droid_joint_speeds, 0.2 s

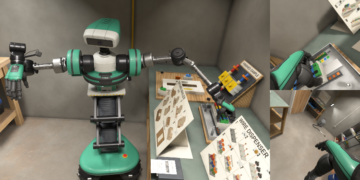R joints 40 84 7 112 85 -94 21, 431 -407 310, 0 0 -100, 100 0 0, 96, tips 15 -12 123, 21 106 124, 4 106 125, -13 107 122, -28 104 102. L joints -30 112 12 66 81 -56 74, 478 711 97, 1 0 -100, -26 -97 0, 38, tips 15 -10 125, 15 -82 126, 7 -44 73, -10 -40 62, -21 -40 57. Torso joints 236. Base. Camera 1361 47 826, -86 11 -49, 11 99 3

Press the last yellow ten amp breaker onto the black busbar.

[-0.02, -0.02, 0.03, 0.00, -0.01, -0.02, 0.00, 0.00, 0.000, 0.000, 0.000, 0.000, 0.000, 0.000, 0.000, 0.000, 0.000, 0.000, 0.000, 0.000, 0.000, 0.000, 0.000, 0.20, 0.00, -0.01, 0.01, 0.00, -0.15, -0.10, 0.61, 0.000, 0.000, 0.000, 0.000, 0.000, 0.000, 0.000, 0.000, 0.000, 0.000, 0.000, 0.000, -0.002, 0.001, 0.009, 0.000, 0.000, 0.000, 0.00]
